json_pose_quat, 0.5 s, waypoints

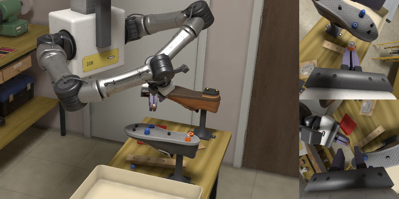R 541 -100 316, -41 43 -80, 90 6 -43, 28. L 480 -69 232, 52 -52 -68, -66 -75 6, 3. Base. Camera 1586 -1257 1004, -63 66 -42, 72 70 3
{"right": {"position": [0.541, -0.100, 0.316], "rotation": [0.313, -0.685, -0.658, 0.001], "gripper": 0.028}, "left": {"position": [0.480, -0.069, 0.232], "rotation": [0.170, 0.860, -0.314, 0.364], "gripper": 0.003}, "base": [0.000, 0.000, 0.000]}

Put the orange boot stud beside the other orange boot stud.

{"right": {"position": [0.539, -0.097, 0.313], "rotation": [0.296, -0.582, -0.757, -0.041]}, "left": {"position": [0.507, -0.065, 0.261], "rotation": [0.178, 0.819, -0.341, 0.425], "gripper": 0.000}}
